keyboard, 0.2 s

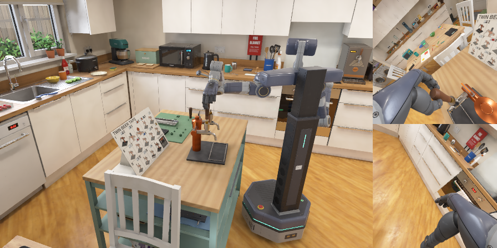R 1066 765 2049, 0 100 0, -21 0 98, 96, tips 15 -12 123, 21 106 124, 4 106 125, -13 107 122, -28 104 102. L 119 521 1379, 0 100 -2, 37 1 93, 22, tips 15 -27 125, 24 -63 126, 7 -64 126, -10 -42 56, -22 -42 51. Base. Camera 877, 0 42 91, 100 0 0

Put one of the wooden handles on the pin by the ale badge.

L> f6 x15
